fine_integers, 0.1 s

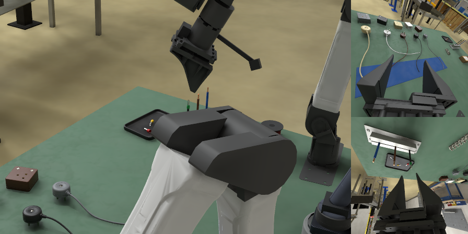R 359 -257 144, 43 13 -89, -33 94 -3, 32. L 315 379 112, 74 -59 -32, -56 -80 19, 75. Camera -34 875 679, 32 -83 -46, -93 -38 4
35857,-25728,14393,-4609,26359,736,3206,31457,37937,11180,21529,-5206,14332,7500

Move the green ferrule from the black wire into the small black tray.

35685,-25671,13507,-4627,27214,966,3207,31458,37938,11180,21529,-5206,14332,7500
